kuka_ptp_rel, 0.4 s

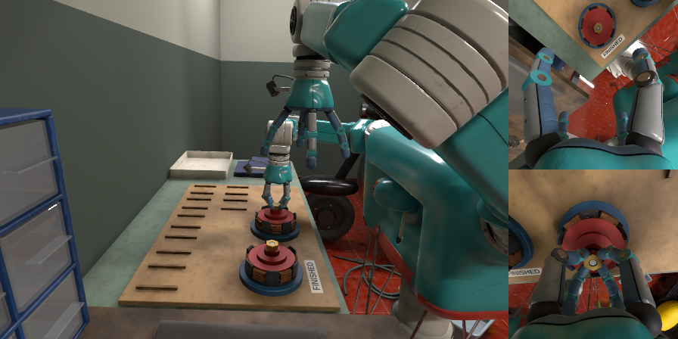R joints 78 58 -60 124 92 -96 -137, 381 -182 856, 0 1 -100, -77 -63 -1, 20, tips 0 -17 122, 17 0 122, 0 16 122, -17 0 123. L joints 122 52 -67 103 -54 102 -6, 353 103 1092, 0 0 -100, 0 -100 0, 126, tips 0 73 123, 73 0 123, 0 -73 123, -73 0 123. Torso joints 312. Base. Camera 435 631 1223, 2 -95 -31, -100 -3 2

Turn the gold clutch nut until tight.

R: PTP_REL {A1 -0.03, A2 0.06, A3 -0.12, A4 0.14, A5 -0.23, A6 0.17, A7 43.52}
R: GRIP(5.2)
R: SET_index({index_x -0.1, index_y 0.0, index_z 1.1})
R: SET_middle({middle_x 0.0, middle_y -0.2, middle_z 1.1})
